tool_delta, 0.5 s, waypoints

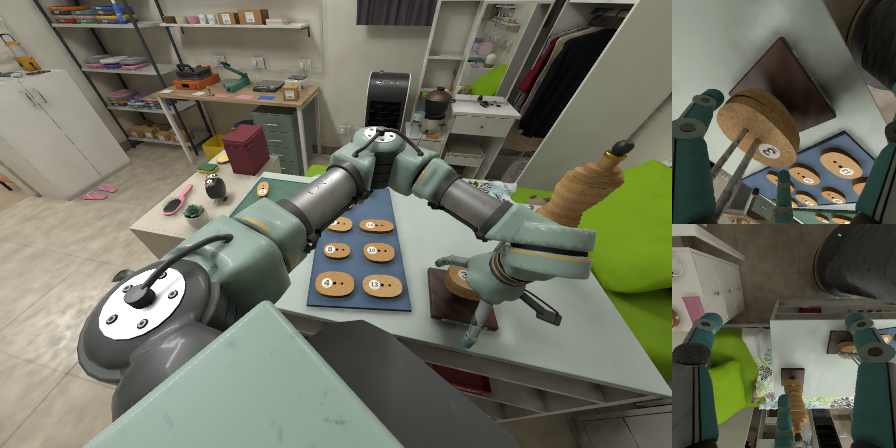R 568 116 -11, 0 100 0, -73 0 68, 142, tips 0 -82 147, 71 41 147, -71 41 147. L 294 454 247, 10 96 28, -36 29 -88, 142, tips 0 112 126, 70 -40 146, -69 -40 147. Base. Head 43 45. Camera 547, 0 71 71, 100 0 0

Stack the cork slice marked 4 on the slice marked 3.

R500500500500500500500 L458519322496500489500t500500500i500501499m500500500
